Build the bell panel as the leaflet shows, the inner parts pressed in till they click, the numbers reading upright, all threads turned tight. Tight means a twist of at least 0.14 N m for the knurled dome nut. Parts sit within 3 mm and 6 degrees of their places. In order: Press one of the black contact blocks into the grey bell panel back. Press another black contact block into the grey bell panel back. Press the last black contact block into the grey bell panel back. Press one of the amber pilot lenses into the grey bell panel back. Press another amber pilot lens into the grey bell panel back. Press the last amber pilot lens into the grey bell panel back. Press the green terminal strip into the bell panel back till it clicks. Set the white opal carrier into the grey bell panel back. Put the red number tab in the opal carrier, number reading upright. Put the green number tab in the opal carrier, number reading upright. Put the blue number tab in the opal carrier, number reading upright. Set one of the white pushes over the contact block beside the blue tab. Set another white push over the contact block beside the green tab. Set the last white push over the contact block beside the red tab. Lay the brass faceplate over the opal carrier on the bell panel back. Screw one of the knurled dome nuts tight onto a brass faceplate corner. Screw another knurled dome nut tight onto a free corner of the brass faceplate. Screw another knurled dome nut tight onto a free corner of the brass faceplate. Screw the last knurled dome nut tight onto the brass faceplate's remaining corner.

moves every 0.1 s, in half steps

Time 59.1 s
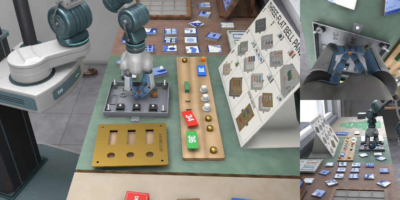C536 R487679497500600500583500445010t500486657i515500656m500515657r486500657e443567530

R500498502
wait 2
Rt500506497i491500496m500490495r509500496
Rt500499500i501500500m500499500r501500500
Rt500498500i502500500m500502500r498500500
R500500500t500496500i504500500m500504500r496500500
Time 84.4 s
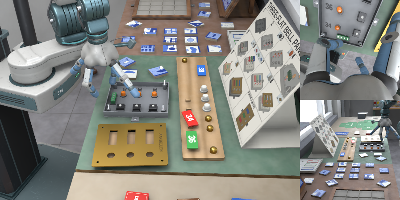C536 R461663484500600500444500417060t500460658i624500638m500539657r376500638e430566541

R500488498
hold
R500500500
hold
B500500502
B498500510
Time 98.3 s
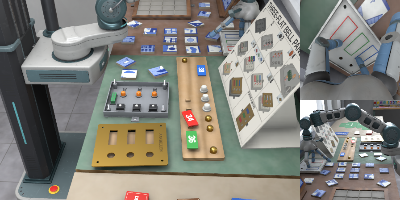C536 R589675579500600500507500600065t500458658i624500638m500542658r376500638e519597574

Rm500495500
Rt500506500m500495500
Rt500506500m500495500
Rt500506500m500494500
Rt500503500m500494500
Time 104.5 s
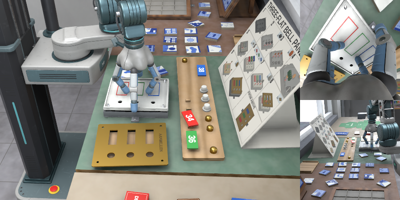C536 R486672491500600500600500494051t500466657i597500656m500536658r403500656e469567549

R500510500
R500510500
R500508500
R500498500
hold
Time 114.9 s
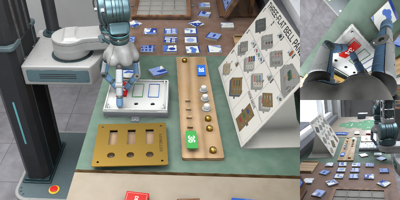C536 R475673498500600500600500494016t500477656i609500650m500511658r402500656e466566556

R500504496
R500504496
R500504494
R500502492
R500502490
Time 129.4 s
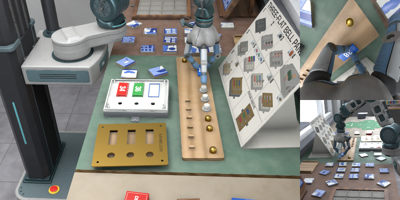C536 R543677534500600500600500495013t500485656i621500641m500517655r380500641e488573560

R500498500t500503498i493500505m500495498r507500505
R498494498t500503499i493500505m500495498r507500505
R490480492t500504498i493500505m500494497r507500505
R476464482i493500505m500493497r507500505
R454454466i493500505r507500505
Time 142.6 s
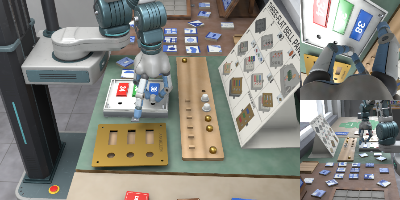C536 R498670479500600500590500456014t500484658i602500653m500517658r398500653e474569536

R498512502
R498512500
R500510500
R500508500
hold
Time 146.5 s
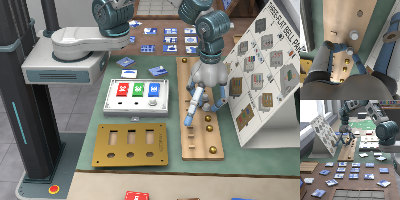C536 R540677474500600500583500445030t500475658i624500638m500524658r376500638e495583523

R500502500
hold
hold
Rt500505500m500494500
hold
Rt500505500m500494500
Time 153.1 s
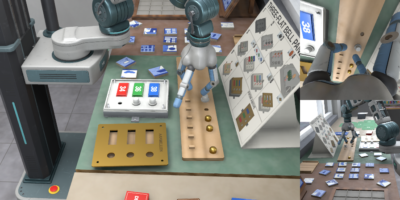C536 R536670487499600501583501445030t500476658i624500638m500524658r376500638e489575534

R556510505
R524504500
R506502500
hold
hold
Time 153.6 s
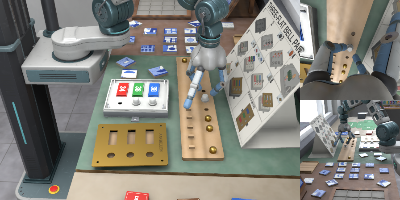C536 R541671487500600500583500445030t500476658i624500638m500524658r376500638e493578533

hold
R498510498
R498518498
R498522498
R500522500
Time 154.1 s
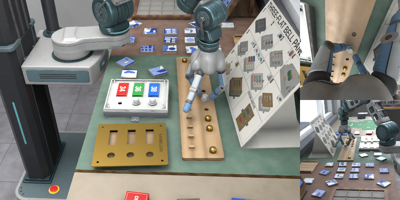C536 R540674487500600500583500445030t500476658i624500638m500524658r376500638e493579532

R500518500
R500514500
hold
R500502500
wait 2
Rt500506500m500495500
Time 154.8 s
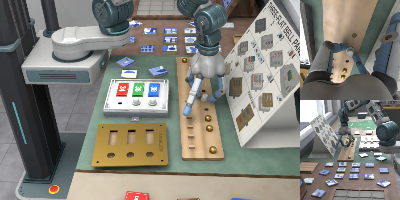C536 R540677487500600500583500445030t500476658i624500638m500524658r376500638e494579531

hold
Rt500506500m500495500
Rt500506500m500495500
Rt500506500m500495500
Rt500506500m500495500
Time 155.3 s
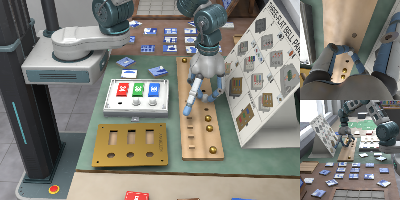C536 R540677487500600500583500445016t500484659i624500638m500519658r376500638e494579531

Rt500503498m500495497
Rt500505496i496500503m500491495r504500503
R500498500i493500506r507500506
R500488500t500507497m500489495
R494472500i493500505m500490496r507500505
R482456498500502500500i493500505r507500505
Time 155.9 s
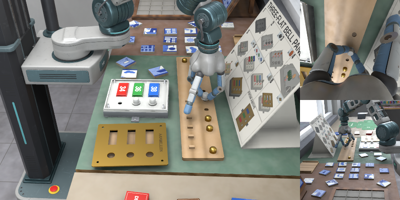C536 R540674487500600500583500445014t500485658i617500644m500518658r383500644e493578532

R458450496i493500505r507500505
R430456493500504500500i493500505r507500505
R404468491500506500500i493500505r507500505
R384484491500506502500i493500504r507500504
R374494489500506502500
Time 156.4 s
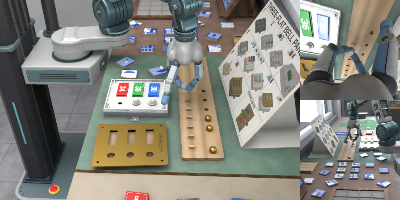C536 R520664485501600500581499441014t500485658i607500651m500518658r393500651e480571538

R372500489502508502500i496500502
R370500489502508502500i497500502r503500501
R370500489500508502500
R378500491500506502500
R394500491500506502500
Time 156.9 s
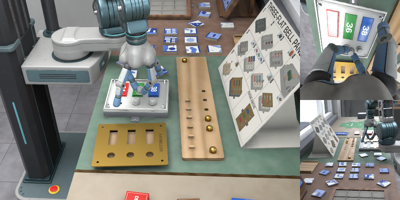C536 R486664482501600500577499436014t500485658i602500654m500518658r398500653e468567544

R418504491
R446512496
R472520498502502502500
R490526498
R498524500
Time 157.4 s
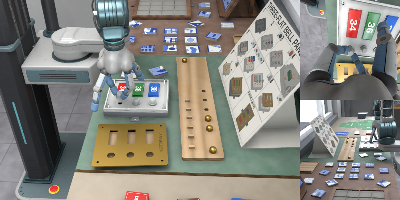C536 R473668480500600501576500434014t500485658i602500654m500518658r398500653e466566542

R500512500
hold
R500500500
hold
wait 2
R500506500
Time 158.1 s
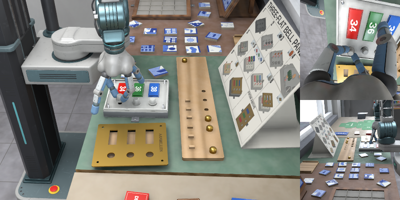C536 R472670480500600501576501434014t500485658i602500654m500518658r398500653e466566541

R498510500
R498512500
R498512500
R500512502
R500508500
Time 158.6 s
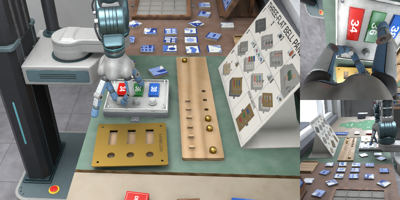C536 R472673480500600501576501434014t500485658i602500654m500518658r398500653e466567539

R500504500
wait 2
Rt500503499m500494498
Rt500499500m500499500
Rt500498500m500502500
Rt500496500m500504500
Rt500492499i506500496m500508499r494500497
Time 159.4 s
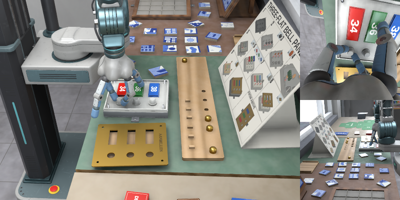C536 R472673480500600501576501434018t500482658i602500654m500520658r398500653e466567539

Rt500491499i514500491m500508499r486500492
Rt500495500i514500490m500504500r484500489
Rt500499500i514500490m500500499r485500489
R500492500i510500492m500498500r489500492
R500480500i507500494r494500495
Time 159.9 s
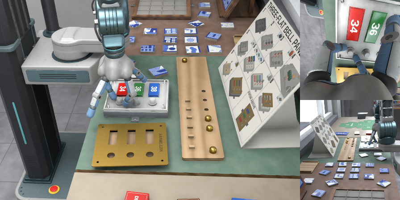C536 R472673480500600501576501434031t500475657i619500642m500525657r380500641e466567539

R500472498i505500496r496500497
R502470492500496498500
R506476468500486498500
R515488432500470500500
R523500402500454500500e511522414
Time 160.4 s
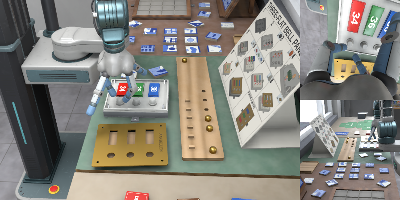C536 R474667473500600501582500443030t500476657i624500638m500524657r376500638e466567536

R527506384500446500500
R529512378498442500500
R529518372498442500500
R525518390498450498500
R519510422498462498500
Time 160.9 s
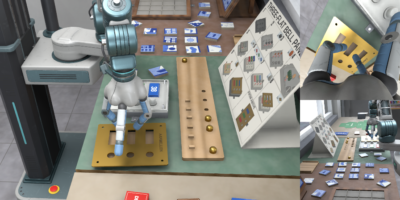C536 R482670442500600501600500490030t500476657i624500638m500524657r376500638e470577507

R510504456498478500500
R504504482498492500500
hold
hold
R500500500
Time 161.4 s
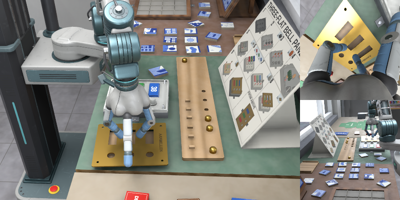C536 R483671436500600501600500500030t500476657i624500638m500524657r376500638e470579502

hold
hold
Rt500488500m500512500
Rt500478500m500522500
Rm500521500
hold
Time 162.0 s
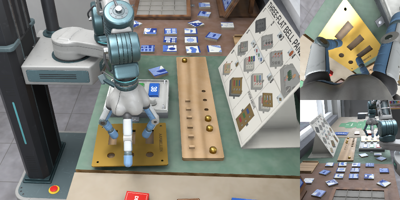C536 R483671436500600501600500500068t500456658i624500638m500543658r376500638e470579502

hold
hold
R500504500
R500512500
R500520500500498500500
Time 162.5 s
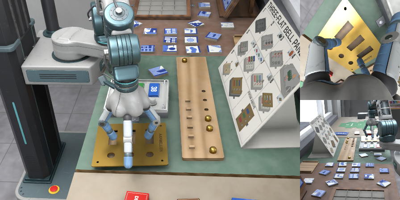C536 R483672436500600501600500500074t500454657i624500638m500546658r376500638e470579501

R500524500
R500522500
R500516500
R500510500
hold
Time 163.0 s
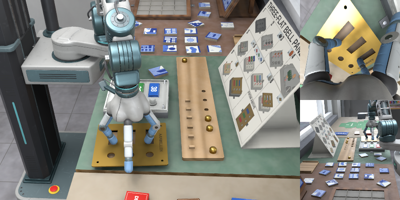C536 R483676436499600500600501501073t500454657i624500638m500546658r376500638e471580500

hold
Rt500504501m500495500
hold
Rm500495500
Rt500505500m500495500
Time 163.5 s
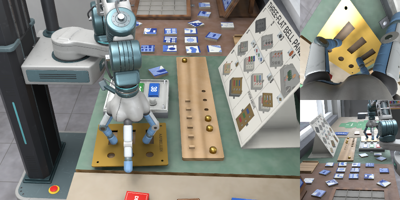C536 R482676436498600500600502501068t500456658i624500638m500543658r376500638e471580500

Rt500505500m500495500
Rm500495500
Rt500506500m500494500
Rm500499500
Rt500506500
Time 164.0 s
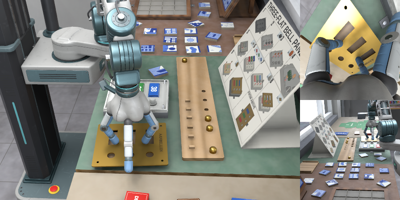C536 R483676436499600500600501501061t500459658i624500638m500540658r376500638e471580500

Rt500506500
hold
Rt500506499
Rt500506499
Rt500506500
Rt500506498m500490497
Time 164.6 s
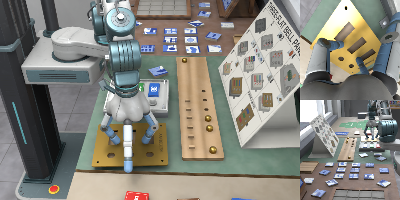C536 R482676436499600500600501501058t500464658i624500638m500541658r376500638e471580500

Ri498500501r501500501
Ri498500502r502500502
Ri497500503m500491497
Rt500502500i495500504m500491498r503500502
R498506500t500503499i496500503m500489497r502500502
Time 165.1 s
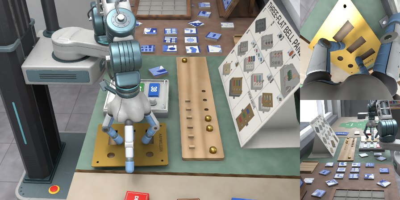C536 R483676436499600500600501501050t500468655i620500642m500537657r379500641e471580500

hold
Rt500504499i497500502m500487496r505500504
Rm500487496r503500502
Rt500503499i497500502m500486495r502500501
Rt500503499i498500502m500486495r503500502
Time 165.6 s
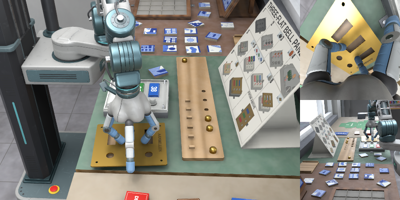C536 R484676436500600500600500501041t500473654i616500644m500533656r383500643e471580500

Rt500503499i498500502m500485495
Rt500503499m500486495r503500503
Ri498500501m500486495
Rt500503500m500487495r502500501
Rt500503499i499500501m500489495r499500499
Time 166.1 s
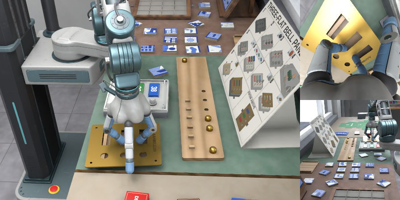C536 R483677436500600501600500501025t500477653i613500646m500521652r386500647e471581500

Ri499500501
Rr502500501
Rt500507499m500492498
Rt500507499i499500501m500493498
Rt500508498i499500501m500492497
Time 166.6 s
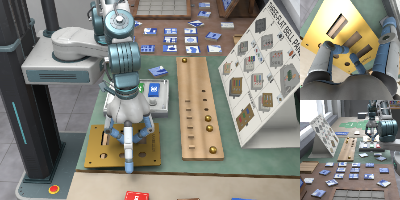C536 R483677436500600500600500501007t500485651i613500647m500510648r388500647e471581500

Rt500493506i511500491m500511509r488500491
Rt500492507m500512510
Rt500494506m500511509
Rt500501502m500504505
R500500500t500488500i502500498m500522503
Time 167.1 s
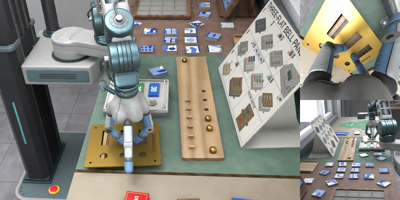C536 R483676436500600500600500501017t500479658i623500639m500515655r377500639e470580500

R500492500t500475500m500539502
R498482500m500544501
R490478500t500483500m500524500
R484478502t500494500m500503500
R480484502m500493500
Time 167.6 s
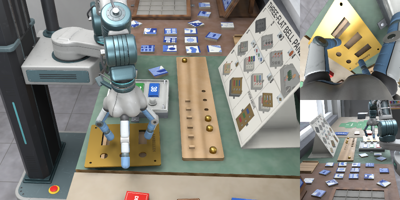C536 R481671436500600500600500501080t500453658i624500638m500552657r376500639e469579502

R482490500
R486494500m500496500
R490498500t500501500
R496502500
hold
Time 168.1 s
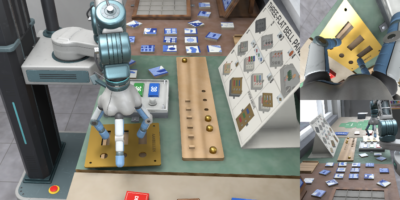C536 R478671436500600500600500501074t500454658i624500638m500547657r376500639e468578502

R500502500498498500500
hold
R500500500500500500500
hold
hold
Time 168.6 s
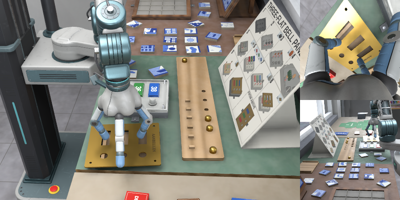C536 R478671436500600500600500502074t500454658i624500638m500547657r376500639e468578502

hold
R500508502
R502518502
R502522500
R500520500500502500500
R500518500
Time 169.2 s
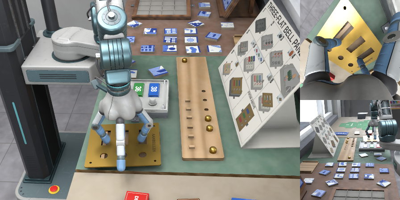C536 R478675436500600500600500501074t500454658i624500638m500547657r376500638e468579501

R500514500
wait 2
Rm500495500
hold
Rm500499500
Rt500507498i498500502m500493498r501500501
Rt500508498i497500503m500493498
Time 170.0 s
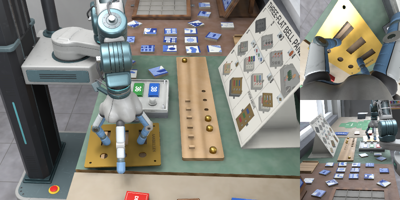C536 R478677436500600500600500501072t500454658i624500638m500545657r376500639e468579500

Ri496500504r502500502
Rt500505500i496500503m500493499
Rt500504500i498500502m500493499r502500502
Rt500505500m500492499
Rt500505499i497500502m500491498r502500502
Rt500506498i499500501m500489497
Rt500507498i499500501m500488497
Rt500508498i497500502m500487497r501500501
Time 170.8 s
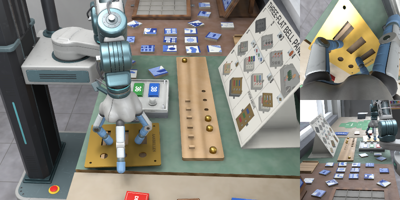C536 R478676436500600500600500501059t500461656i617500644m500539656r381500642e468579500

Rt500509498i499500501m500486496
Rt500510497m500484495
Ri499500501m500483495r501500501
Rt500511496i500500499m500482494
Rt500512496i501500499m500481493
Rt500513496i501500499m500479493
Rt500514496i496500503r501500501
Rm500477492
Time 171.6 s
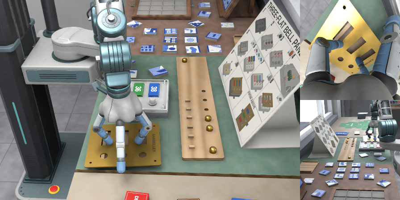C536 R478676436500600500600500501059t500461656i617500644m500539656r382500643e468579500

Rt500515495m500476491
Rt500516494i497500502m500475490
Rt500517494m500473490r501500501
hold
Rt500519493i498500501m500471488
hold
Rt500520493i498500501m500469487r501500501
Rt500521492m500468486
Rt500522492i499500501m500467485
Rt500522491i499500501m500466484
Rt500523491i498500501m500465484r501500501
Rt500524491i498500501m500463483
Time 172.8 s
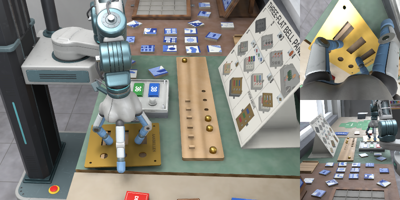C536 R478676436500600500600500501059t500461656i608500650m500539656r385500646e468579500

hold
Rt500525489i499500501m500461481
hold
Rt500527488i498500501m500460479r501500501
R500494500t500528488m500459478
R500480502i498500501m500458478
R502458510t500529487m500457477r501500501
R504444524i499500501m500456476
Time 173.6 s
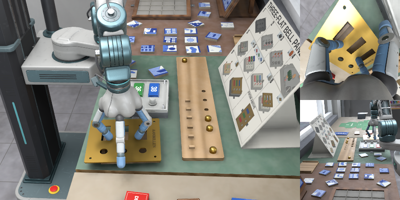C536 R478671438500600500600500501059t500462656i605500652m500539657r386500647e468578502

R508450544t500530486i499500501m500455474
R511468566500502500500t500531486i498500501m500454474
R515484586500504500500t500532485m500453473r501500501
R517492600500504500500m500452472
R517496606500504500500t500533484i499500501m500451471
